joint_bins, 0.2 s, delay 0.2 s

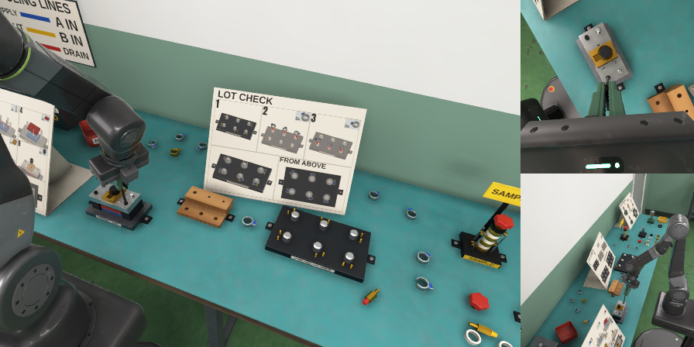R joints -9 20 118 33 35 -85, 373 64 152, 14 34 -93, 92 -39 0, 4. Torso joints 482. Base. Camera -40 -415 716, 70 23 -68, 36 -93 5

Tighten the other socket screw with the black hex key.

114 127 129 104 122 173 0 128 128 128 128
